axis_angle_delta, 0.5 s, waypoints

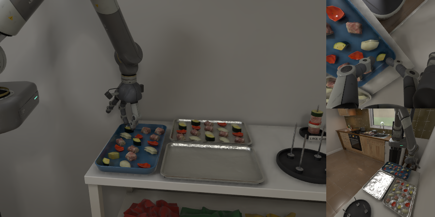R 472 212 49, -4 6 -100, -48 88 8, 29, tips 0 -27 176, 30 124 157, 0 25 178, -30 124 157. Base. Camera 455 -828 491, 14 93 -35, 99 -15 -1

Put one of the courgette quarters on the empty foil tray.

position: 0.1 -0.1 -2.0; rotation: 0.37 -0.91 -0.17 0.1; gripper: 2.9; thumb: 0.0 0.0 0.0; index: 0.0 0.1 0.0; middle: 0.0 0.0 0.0; ring: 0.0 0.1 0.0
base: 0.0 0.0 0.0
